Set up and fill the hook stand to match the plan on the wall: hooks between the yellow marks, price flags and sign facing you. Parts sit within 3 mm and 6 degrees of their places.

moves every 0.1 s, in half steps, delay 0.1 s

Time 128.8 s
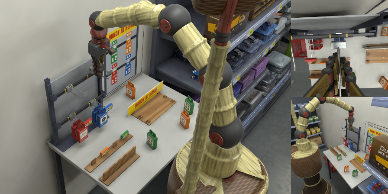C541 R458769590498600501563500578003e532658524

hold
hold
hold
hold
hold
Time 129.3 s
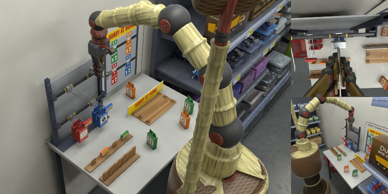C541 R458769590498600501563500578003e532658524

hold
hold
hold
hold
hold
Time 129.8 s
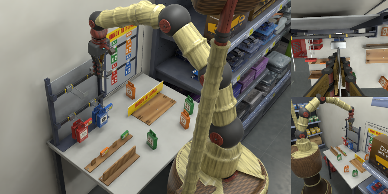C541 R458769590498600501563500578003e532658524

hold
hold
hold
R493504506502498500500
R487514514504498499500
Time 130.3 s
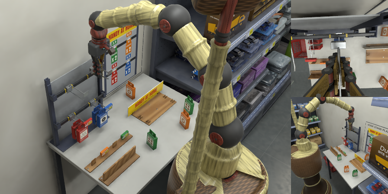C541 R458769590498600501563500578003e532658524

R489518513
R496518507502500500500
R499514502
R500516500
R502518500502500501500
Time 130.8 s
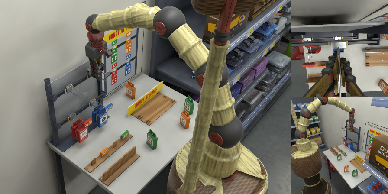C541 R455774593499600503562498578003e529661527

R502520500503500503500
R502518500504500507500
R504516499506498507500
R504508499
hold
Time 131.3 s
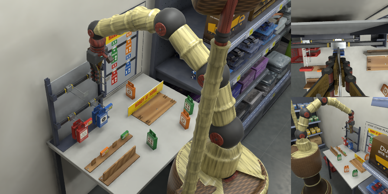C541 R455780593495600507562498579003e529662526

hold
hold
hold
hold
hold
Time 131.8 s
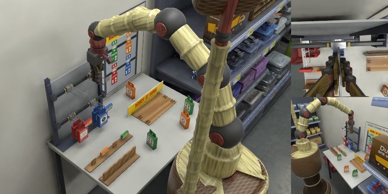C541 R455780593495600507562497578003e529662526

hold
hold
R504500499
hold
hold
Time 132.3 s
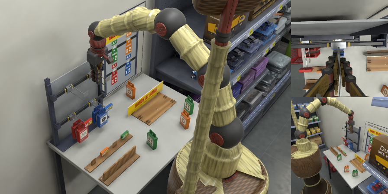C541 R455780593495600507562497578003e529662526

hold
hold
hold
hold
hold
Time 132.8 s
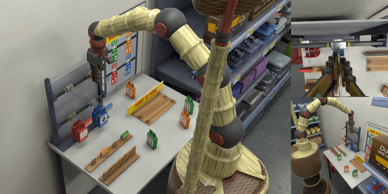C541 R455780593495600507562497578003e529662526

R504496499500500500500
hold
hold
hold
R504496499500500500514
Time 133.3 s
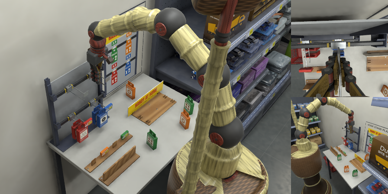C541 R455780593495600507562497578003e529662526

hold
hold
hold
hold
hold
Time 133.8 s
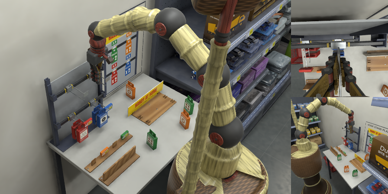C541 R455780593495600507562497578006e529662526

hold
hold
hold
hold
R503470497
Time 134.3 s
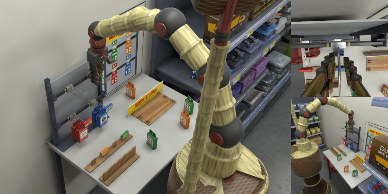C541 R455780593495600507562497578020e529662526

R505440495
R506414492
R513410488498498500540
R531414476498490500540
R552428460500480498540
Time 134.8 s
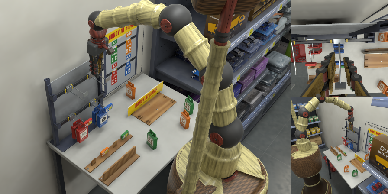C541 R456764591495600507562498579020e534655522

R574450444500468498540
R589480438499458496540
R590528450499456496540
R582568466497456497540
R575592479497458495540
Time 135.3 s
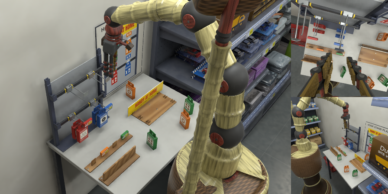C541 R475756578494600506535497594039e550644510

R570596482499460496500
R572594482499462496500
R573590479499462496500
R572592482500462498500
R572594482500462498500
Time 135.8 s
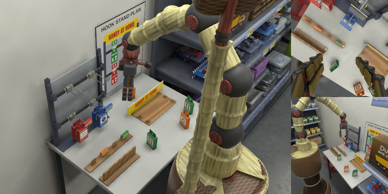C541 R494783573496600502497498600079e552647512

R570594482499462496500
R570594482499460496500
R570594482501460498500
R570592482501462498500
R562582484500466498500
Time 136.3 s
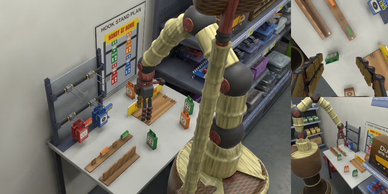C541 R513809568498600500461499592079e551654520

R554570486500472498500
R541552490501478498500
R527534491502486500500
R513514495500492500500
hold
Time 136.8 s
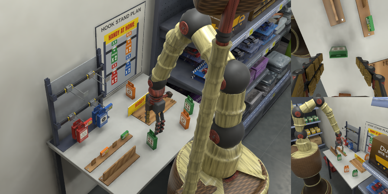C541 R525827565500600500440500580079e550663528

hold
hold
hold
hold
hold
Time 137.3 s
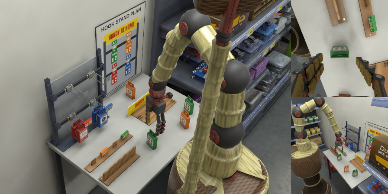C541 R525828565500600499439501579079e550663529

hold
hold
R504522499502500500491
R504546499
R502560500
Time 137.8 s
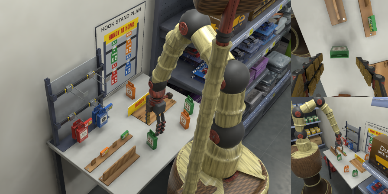C541 R526829565500600500439500579079e549664530

R500558502
R504550499
R503536497
R503518497
hold
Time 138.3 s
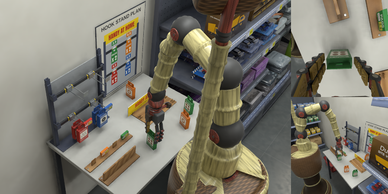C541 R526844565500600500439501579070e544675538

hold
R502498500500500502485
R502498500
hold
hold
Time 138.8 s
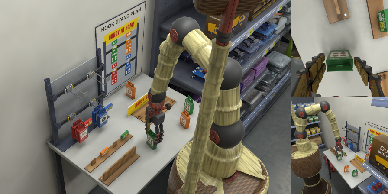C541 R526845565500600500439500579070e544676538

hold
hold
hold
hold
hold
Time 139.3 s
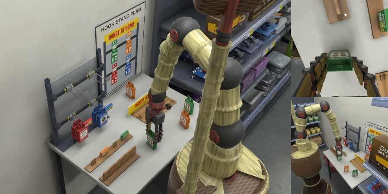C541 R526845565500600500439500579057e544676538

R502474500
R500450500500502500500
R486426495500510500500
R467416486500520500500
R435416480500534500500
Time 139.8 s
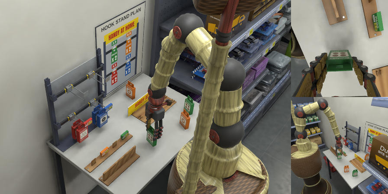C541 R524836564500600500442500581057e546669533

R412422471498546499500
R399426468498552500500
R396426467498554500500
R398426466498554500500
R397426471499556502500
